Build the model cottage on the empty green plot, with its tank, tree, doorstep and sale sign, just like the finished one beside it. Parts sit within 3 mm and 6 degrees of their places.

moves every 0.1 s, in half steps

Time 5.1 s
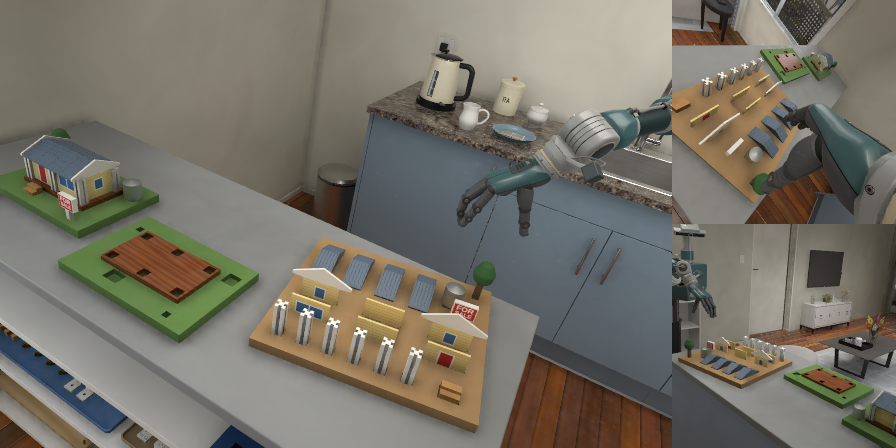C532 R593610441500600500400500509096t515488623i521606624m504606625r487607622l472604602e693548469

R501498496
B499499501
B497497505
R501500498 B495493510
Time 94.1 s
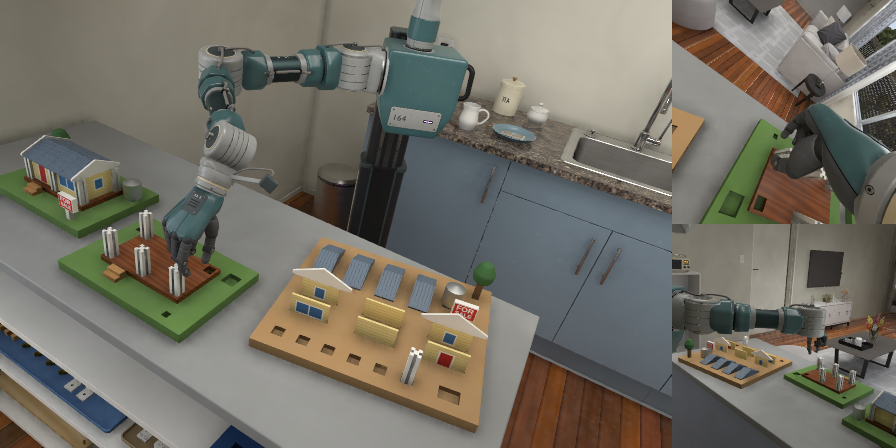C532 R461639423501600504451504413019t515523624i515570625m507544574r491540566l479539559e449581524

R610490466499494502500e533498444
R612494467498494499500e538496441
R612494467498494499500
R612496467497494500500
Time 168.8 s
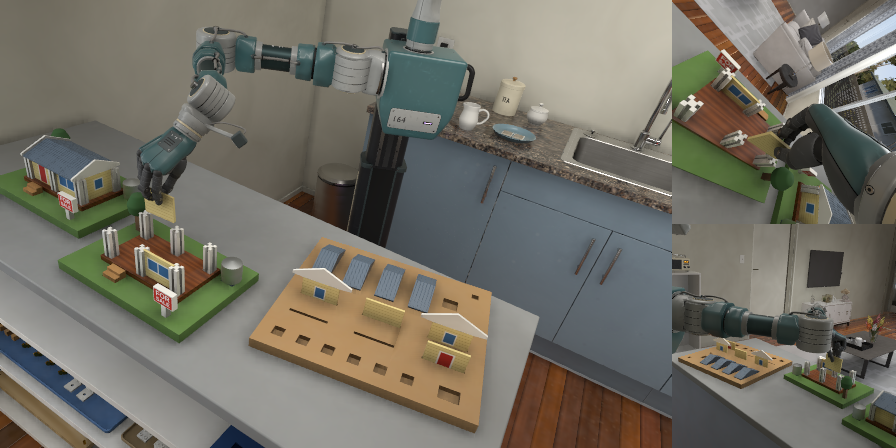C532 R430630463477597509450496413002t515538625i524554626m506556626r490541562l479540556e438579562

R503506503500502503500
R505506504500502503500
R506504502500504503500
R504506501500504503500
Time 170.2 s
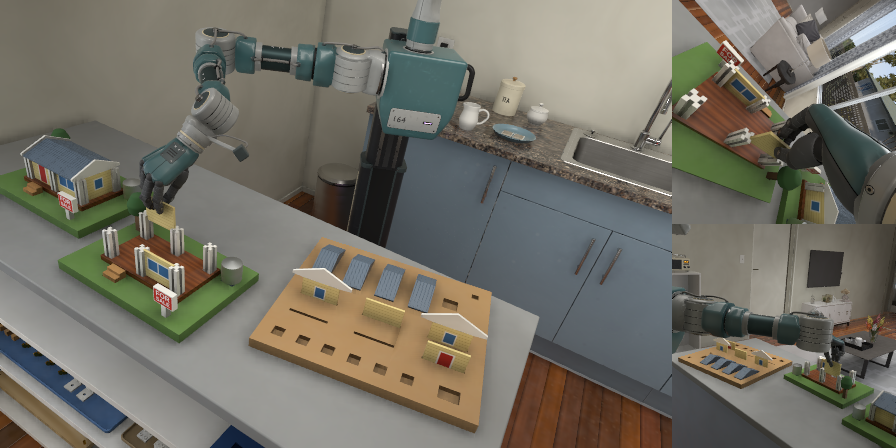C532 R431636464475596510448495415002t515538625i524554626m506556626r490541562l479540556e438579561

R503504503
R503518503
R503530503
R502538501
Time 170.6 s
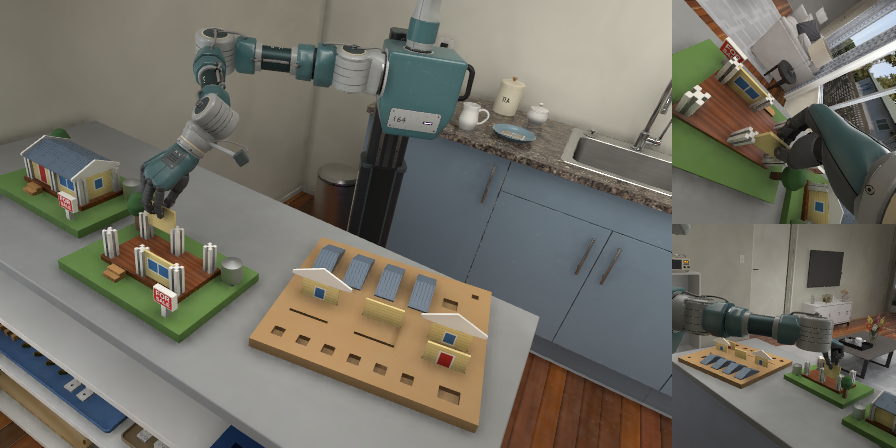C532 R431640464475596510448495415002t515538625i524554626m506556626r490541562l479540556e438580560

R502538501
R503532503
R503520503
R503512503
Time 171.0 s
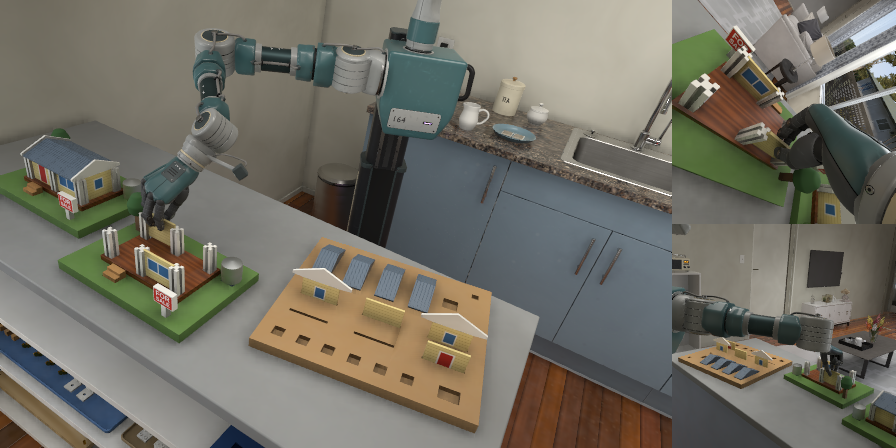C532 R431646464475596510448495415002t515538625i524554626m506556626r490541562l479540556e439580559

R503506503
R502502501
hold
hold
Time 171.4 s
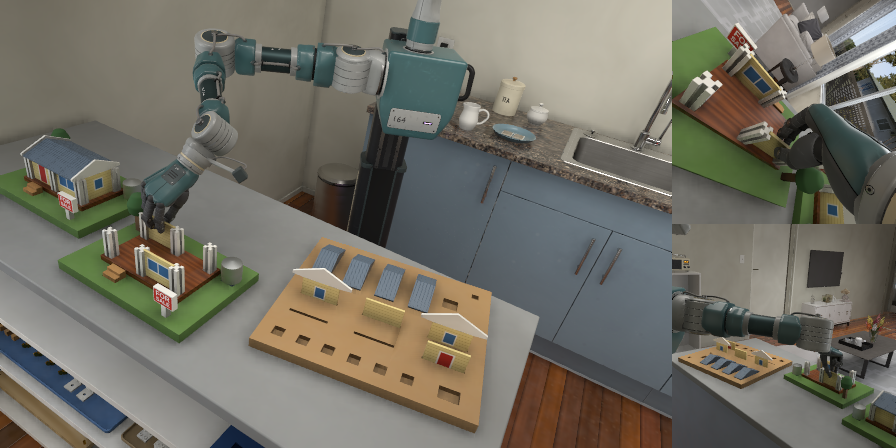C532 R431648463475596510448495415002t515538625i524554626m506556626r490541562l479540556e439581559

hold
R503500503t501502499i500499500
R503502503t501500500i500499500m500499500
Rt500499500i500501500m500501500
Rt500498500i500502500m500502500
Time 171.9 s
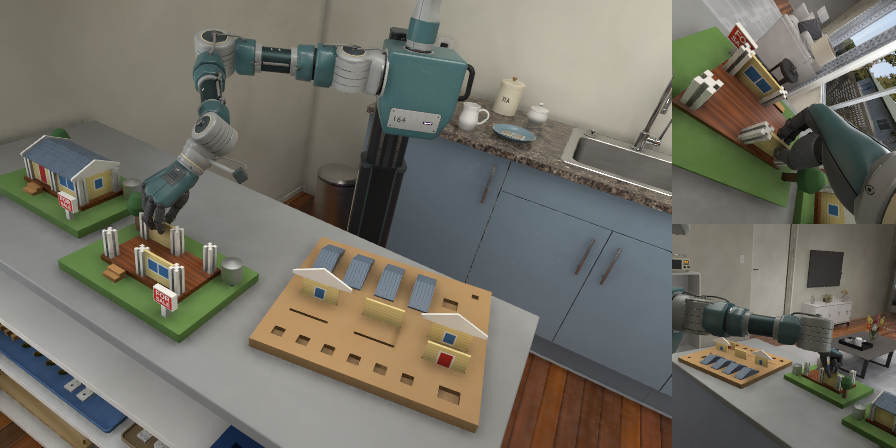C532 R431648464475596510448495415004t515537625i524555626m507556626r490541562l479540556e439581559

Rt500498500i500503500m500503500
Rt500497500i500503500m500504500
Rt500494500i500507500m500507500r500500502l500500501
Rm500505500l500499502
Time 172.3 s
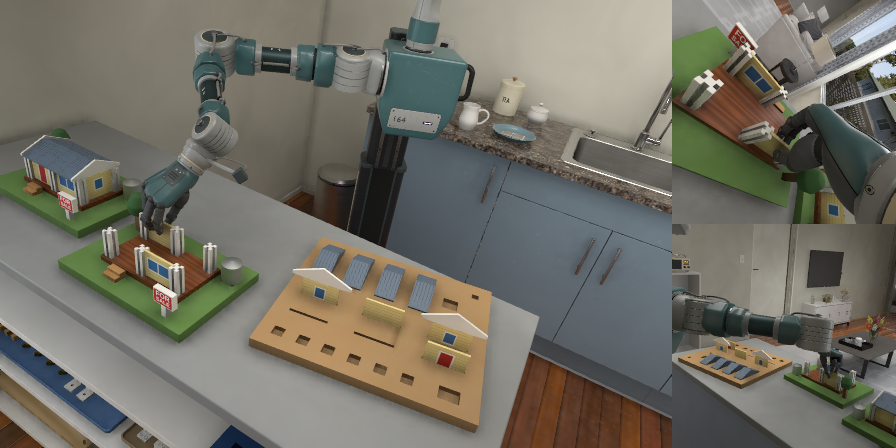C532 R431648464475596510448495415012t515533625i524559626m507561626r490541562l479540556e439581559

Rt500497500r500500502l500499503
Rr500500502l500500502
R502490501l500500501
R502476501r500500501
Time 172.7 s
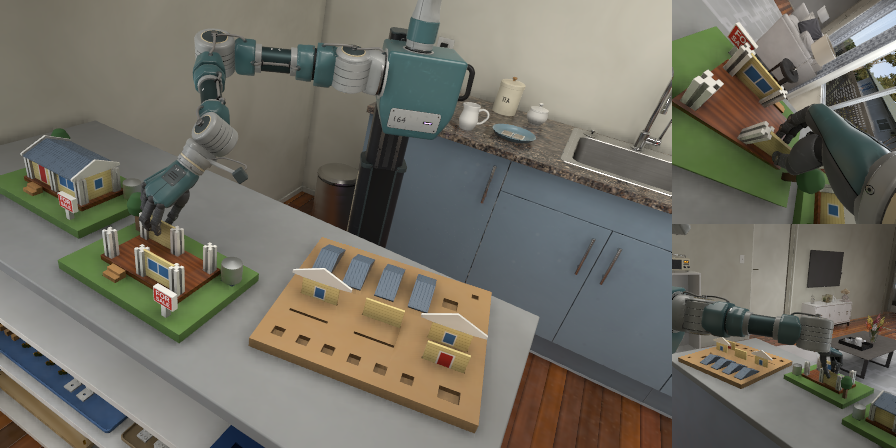C532 R431648464475596510448495415019t515530625i524563626m507564626r490541565l478540559e439581559

R511462499r500499501
R526452493500498500500l501500501
R553458479498498499500
R582472466498496496500
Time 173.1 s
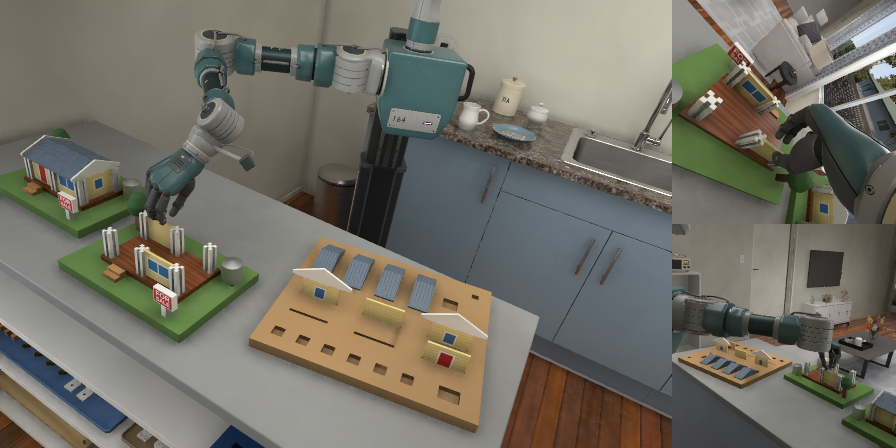C532 R436639461475596509448495414019t515530625i524563626m507564626r490540566l479539560e439580558

R601488458498496496500e505502440
R607496458497496495500e510500431
R608498456497494495500
R607502458497494495500
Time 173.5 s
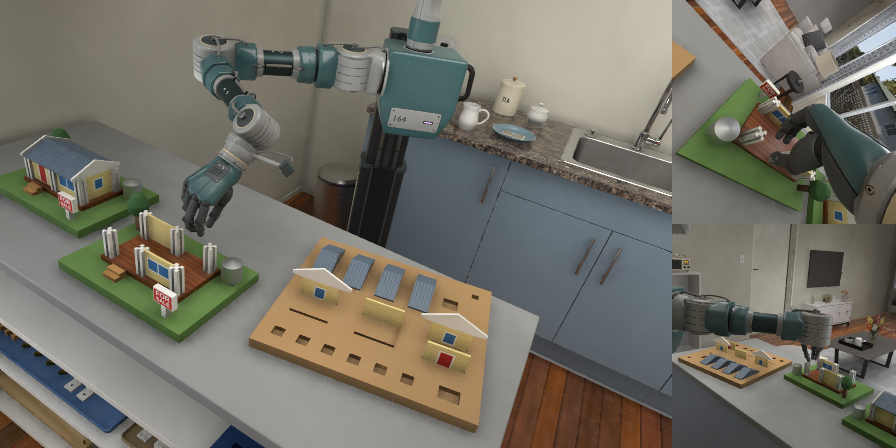C532 R458638452478597507451495413019t515530625i524563626m507564626r490540566l479539560e441581544

R607502458497496495500
R607504458498496496500
R605502456498496496500e534502420
R607502458497494495500
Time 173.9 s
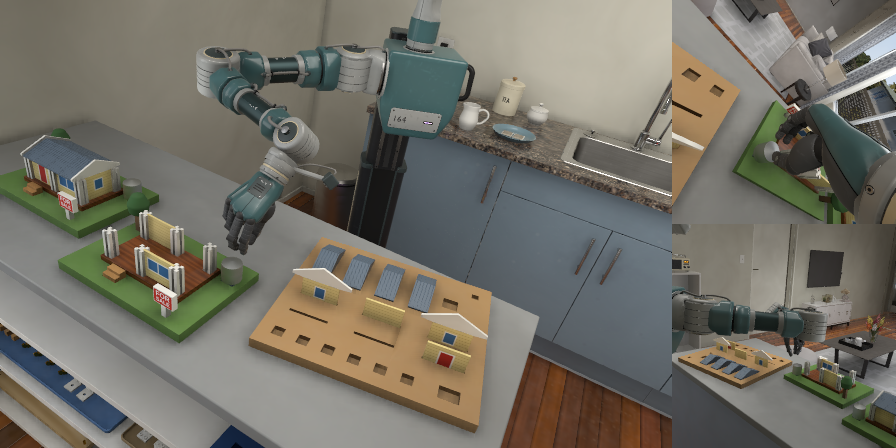C532 R477639444481598505454495411019t515530625i524563626m507564626r490540566l479539560e448583527

R608500456497494495500
R607504458498496493500
R607504458498496493500
R605502456497496495500e560508430
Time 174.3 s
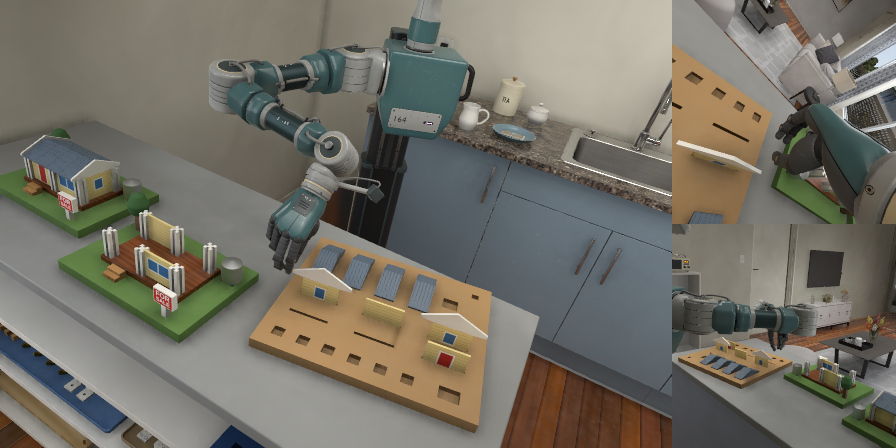C532 R503640433486599503457496410019t515530625i524563626m507564626r490540566l479539560e458585510

R605502456497494495500e567504431
R607502458497494495500
R607502458497496495500
R607502458497496495500
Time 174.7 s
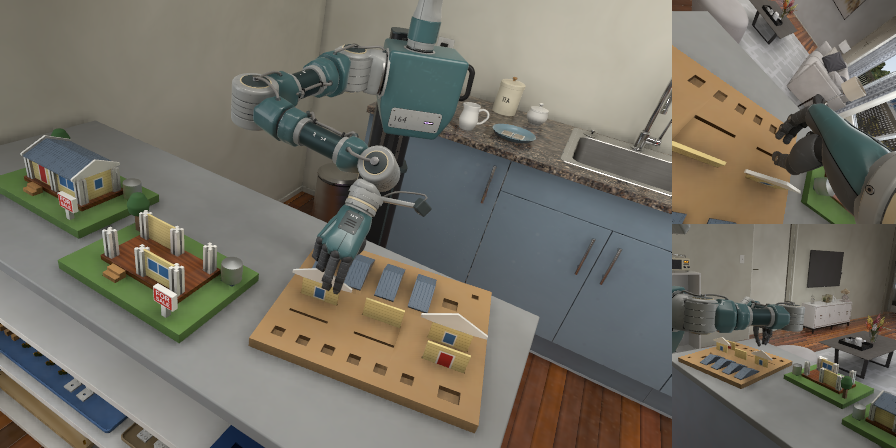C532 R523640425489599501460496408019t515530625i524563626m507564626r490540566l479539560e474587496

R607504458497494495500e580506449
R605504456497494495500
R605502456497496495500
R607502458497496495500
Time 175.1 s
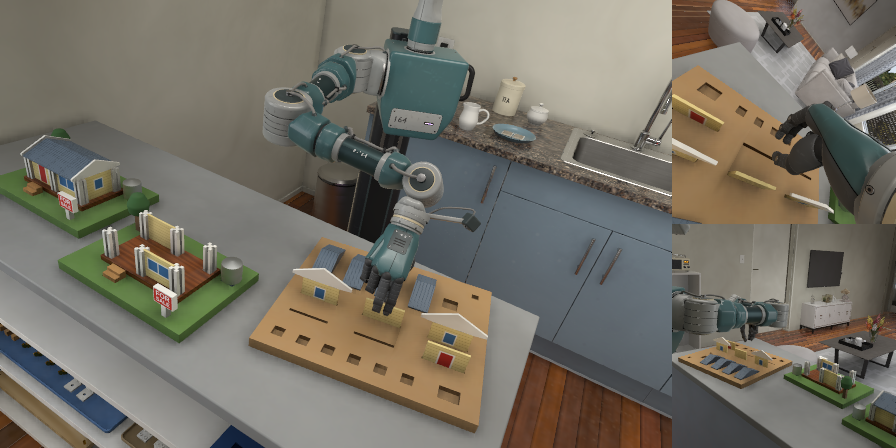C532 R548641414494600499463496407019t515530625i524563626m507564626r490540566l479539560e492588486

R605506459497494495500e599504467
R605506459497494495500
R591506464497496495500
R574512472
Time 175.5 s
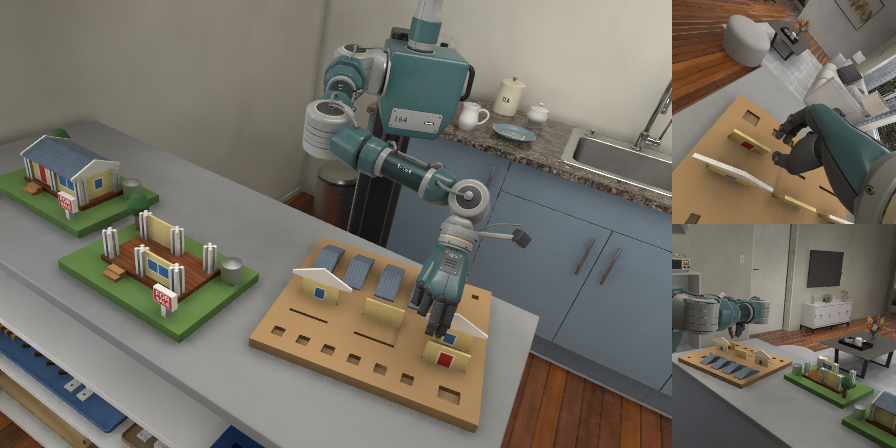C532 R570643405497600497466497406019t515530625i524563626m507564626r490540566l479539560e513589481

R546514481497498497500
R522514492
R506512499
R500510503
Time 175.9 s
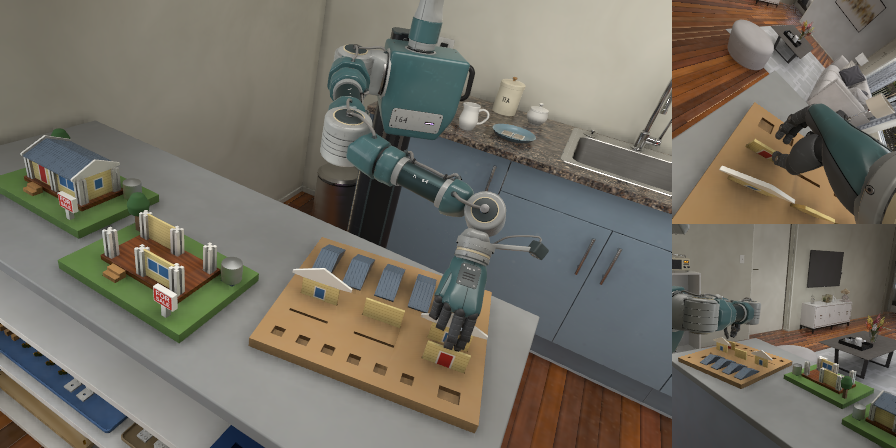C532 R576646402498600496467496406019t515530625i524563626m507564626r490540566l479539560e520592481

hold
hold
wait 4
R503500503
R503506503
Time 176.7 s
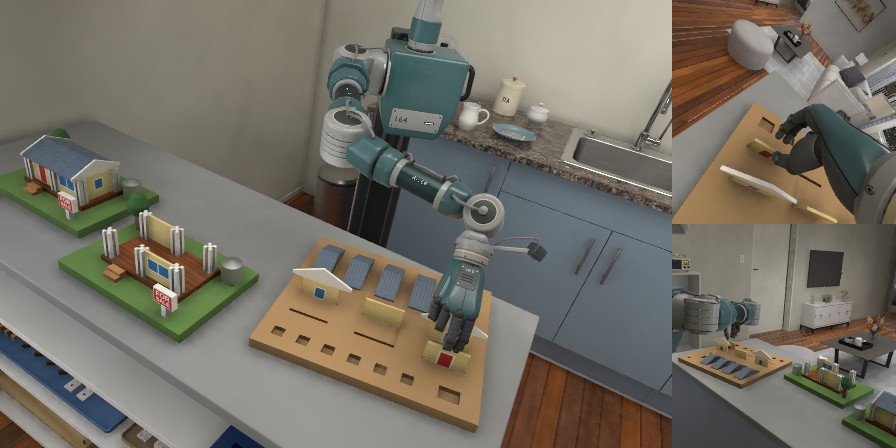C532 R576647402499600496467496406019t515530625i524563626m507564626r490540566l479539560e520592481

R502520501
R502534501
R503536503
R502530504t500504500i500496500m500496500
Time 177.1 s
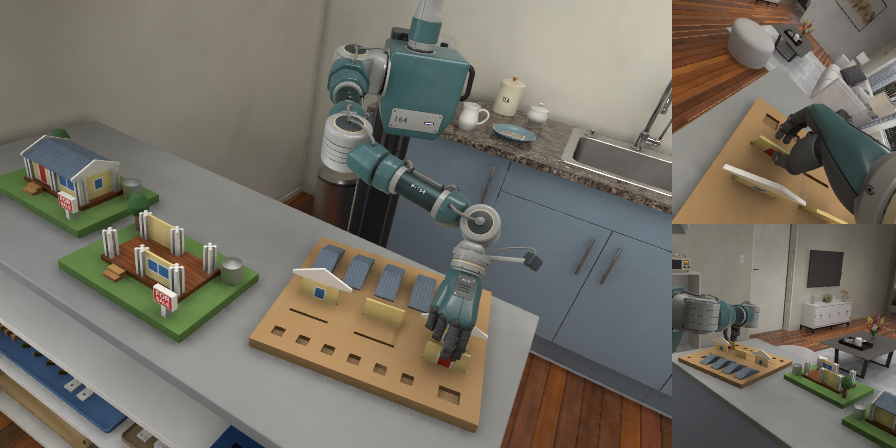C532 R576653402499600496467496406019t515530625i524563626m507564626r490540566l479539560e521595482

R502518504t500506500i500493500m500494500
R500508503t500506500m500494500
Rt500506499i500493499m500494499
R502500501t500506499i500493499m500494499
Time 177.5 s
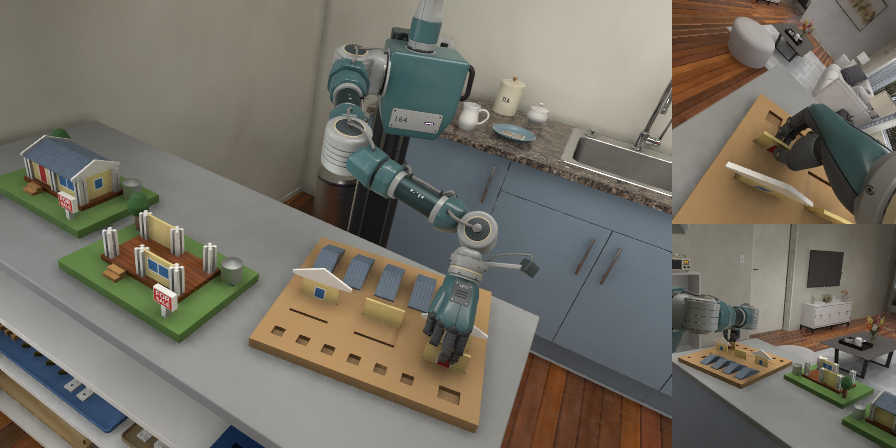C532 R576656402499600496467496406005t515537625i524556626m507556626r490540566l479539560e521597482

R503500503t500505500m500494500
Rt500503499i499499499m500499499l500500499
Rr500501498l500500498
Rr500500497l500500497
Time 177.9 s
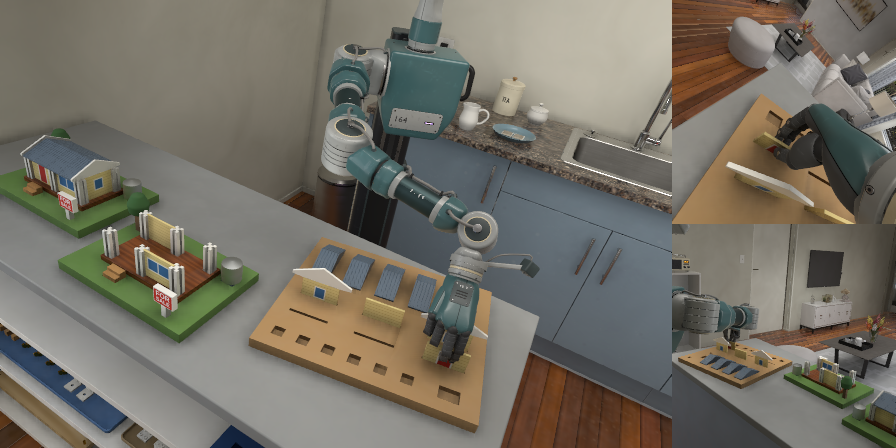C532 R576656402499600496467496406003t515537625i524554625m507555625r490540565l479539559e521597482

Rr500500497
R502500504r500501498
hold
hold
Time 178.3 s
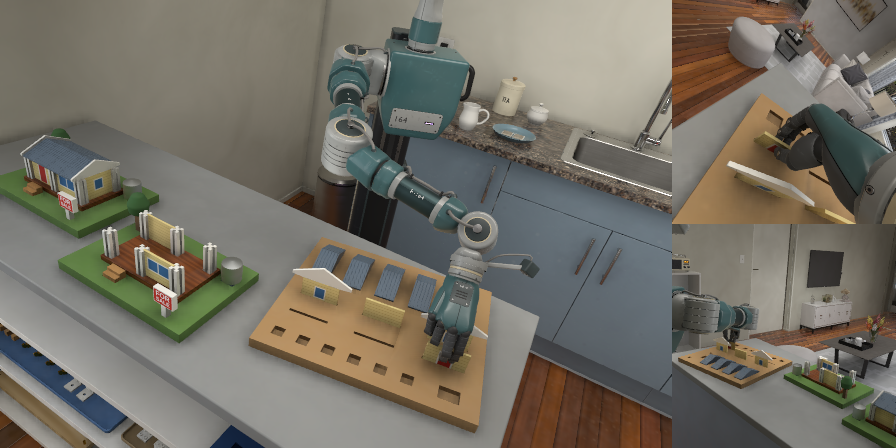C532 R576656403499600496467496406003t515537624i524555625m507555625r490541562l479539557e521597482

hold
R502496501
R502490501
R502486501
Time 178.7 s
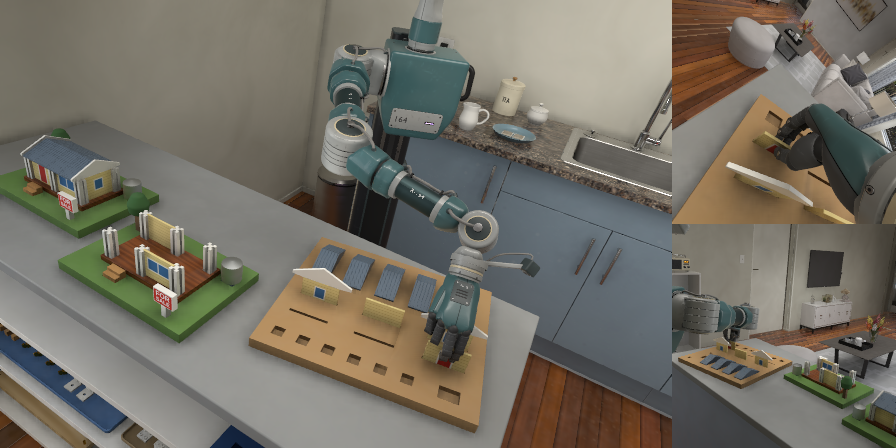C532 R576655402499600496467496406003t515537624i524555625m507555625r490541562l479539557e521597482

R500482503e500486497
R499474504
R493464505
R467464512
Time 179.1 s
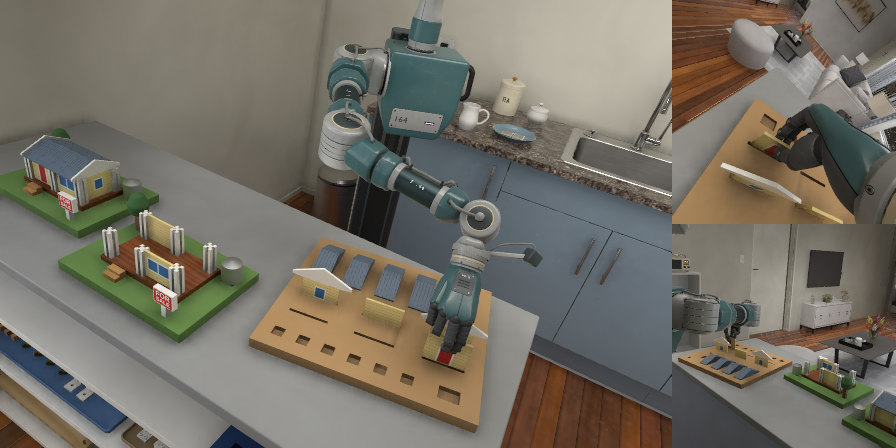C532 R575649403499600496467496406003t515537624i524555625m507555625r490541562l479539557e519593481

R438466519500502500500
R413470525501504498500
R399474529e401486520
R394480532502504501500e400484527
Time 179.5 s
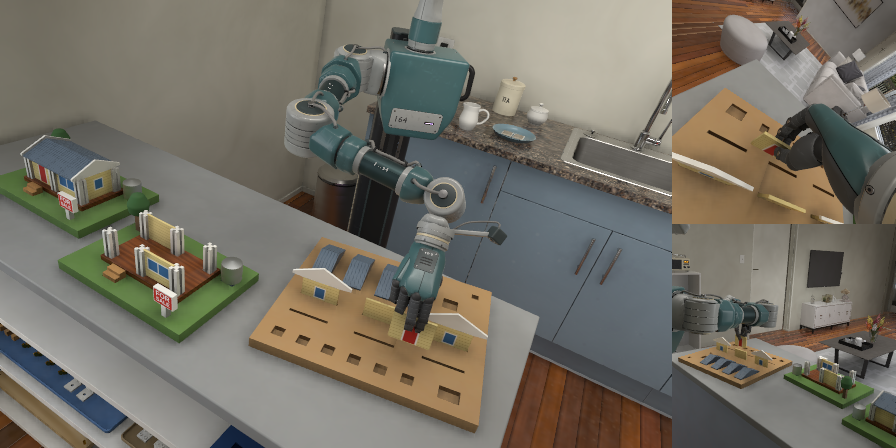C532 R555643408499600496465496406003t515537624i524555625m507555625r490541562l479539557e501591484

R393484534502504501500e407486532
R394484532500504500500e409490539
R394484532500504500500e411492546
R393486534e414490551
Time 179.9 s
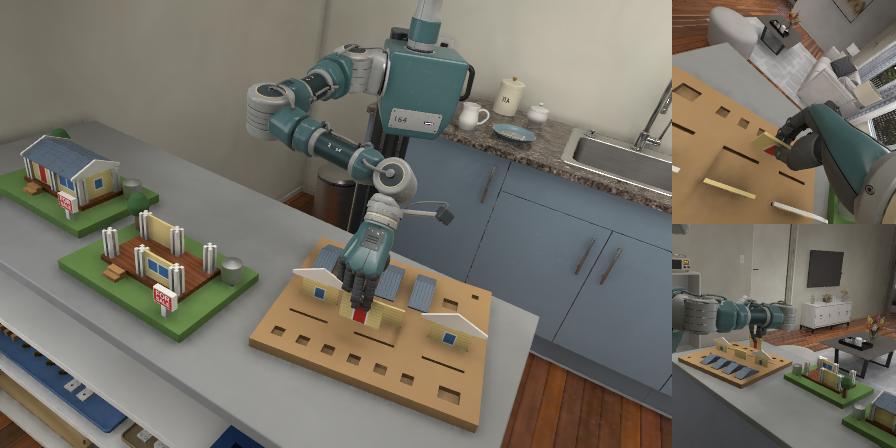C532 R532640414499600496462496407003t515537624i524555625m507555625r490541562l479539557e480588492

R391484533502504501500
R391486533502504501500
R394486532500504500500
R394486532500504500500
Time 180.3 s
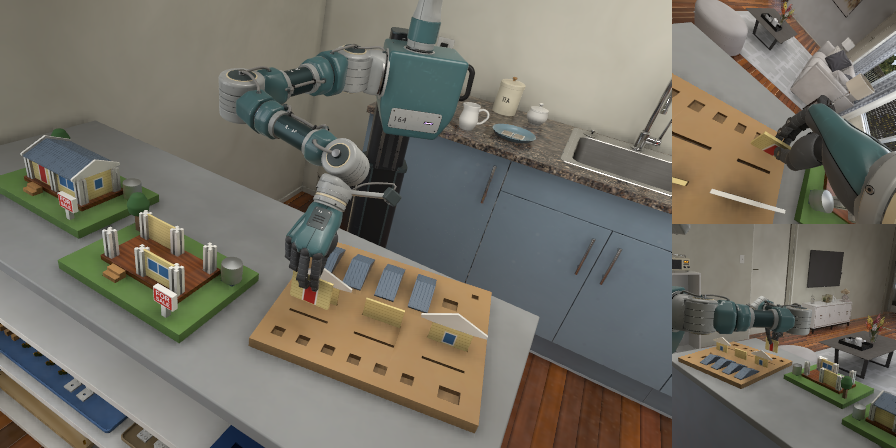C532 R508638421498600496460496409003t515537624i524555625m507555625r490541562l479539557e464586505

R394484532500504500500e443484564
R392484531502504501500
R392484531502504501500t501503499r500500499l500500499
R391484533500504500500
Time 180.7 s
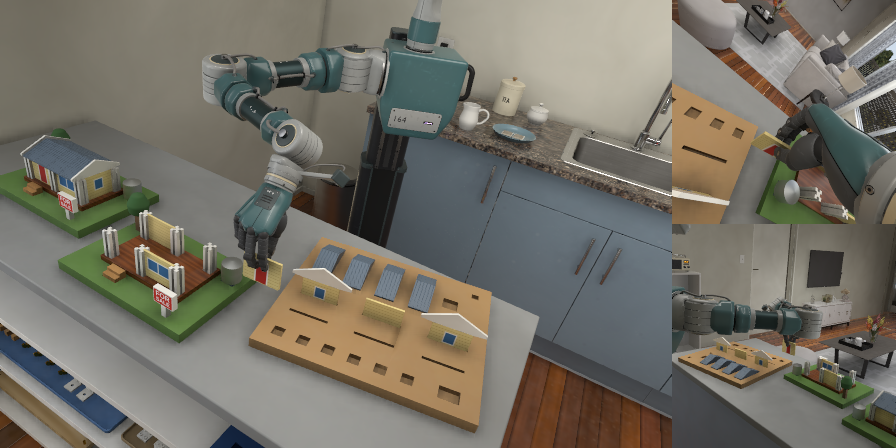C532 R485635427498600497457496410003t515537624i524555625m507555625r490541562l479539556e452584519

R393484534500504500500
R393484534500504500500
R394484532500504500500
R392484531500504500500
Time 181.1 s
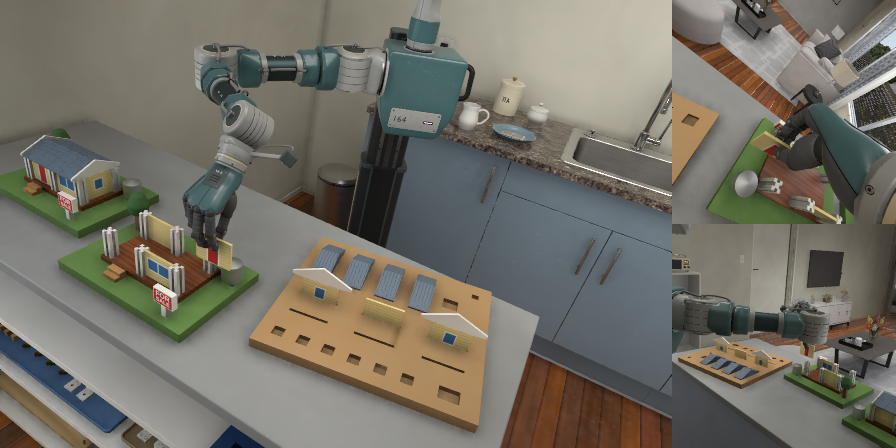C532 R461632433499600497455497411003t515537624i524555625m507555625r490541561l479539556e444582534

R394484532500504500500
R391484533499504502500
R393486534499504502500
R393486534500504500500
